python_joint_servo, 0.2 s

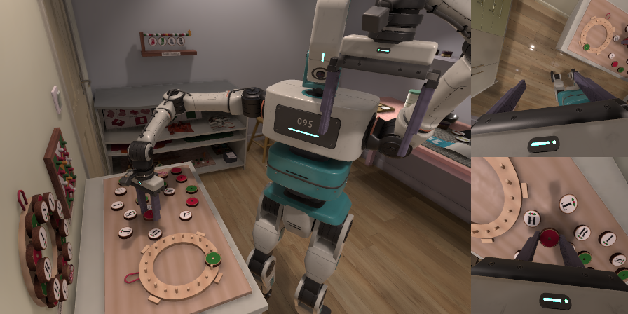R joints 76 70 -90 96 84 -78 23, 441 -410 63, 0 0 -100, 6 -100 0, 53. L joints 160 24 -130 73 -32 108 -144, 395 195 536, 0 0 -100, 0 -100 0, 128. Torso joints 394. Base. Camera 905 262 745, -72 -49 -49, -57 82 4
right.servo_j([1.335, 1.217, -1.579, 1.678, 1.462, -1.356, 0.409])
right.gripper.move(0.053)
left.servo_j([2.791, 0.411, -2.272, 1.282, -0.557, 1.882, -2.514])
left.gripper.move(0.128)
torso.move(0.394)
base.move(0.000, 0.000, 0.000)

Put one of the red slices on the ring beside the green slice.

right.servo_j([1.361, 1.156, -1.553, 1.716, 1.463, -1.418, 0.501])
right.gripper.move(0.043)
left.servo_j([2.790, 0.410, -2.272, 1.282, -0.558, 1.882, -2.514])
